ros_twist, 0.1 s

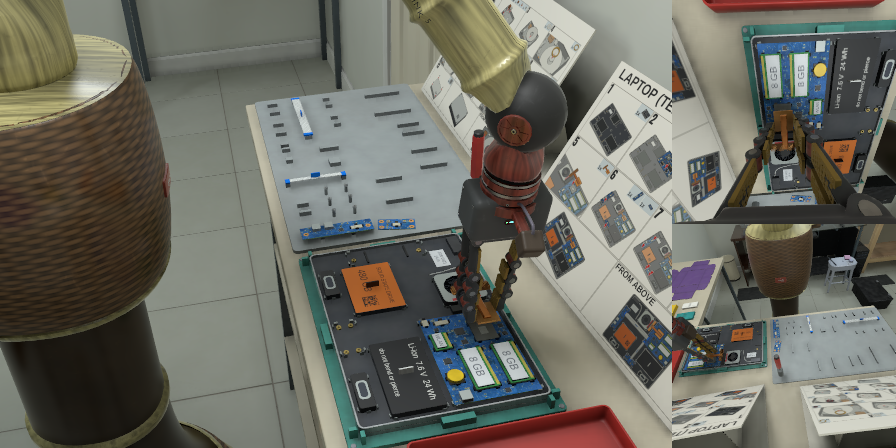R 618 -290 917, -6 13 -99, -99 -9 5, 29. Camera 383 -1005 1539, 6 82 -56, 99 -10 -5

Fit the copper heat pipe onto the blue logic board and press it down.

twist: {linear: {x: -0.004, y: -0.002, z: -0.022}, angular: {x: 0.00, y: 0.00, z: 0.00}}
gripper: {position: 0.025}
